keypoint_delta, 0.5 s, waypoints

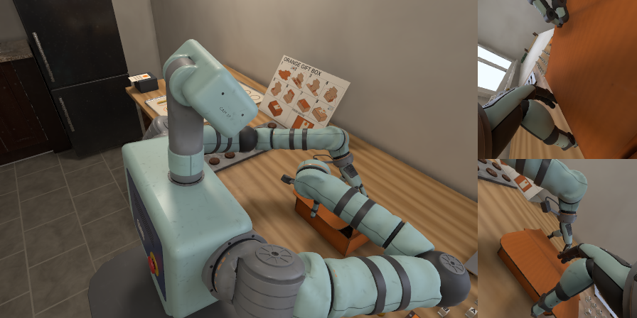R 241 616 590, 6 100 5, 75 -7 65, 81, tips 13 -10 103, 18 89 104, 3 89 105. L 366 694 709, 14 99 8, -55 1 83, 64, tips 13 -1 104, 18 -78 105, 3 -77 105. Base. Camera 757, 0 61 79, 100 0 0

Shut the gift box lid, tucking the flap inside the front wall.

R512504506503500503497500497t499501500i500500500m500499499 L498500500500500504505500497t500500500i500500500m500500500 B500501500
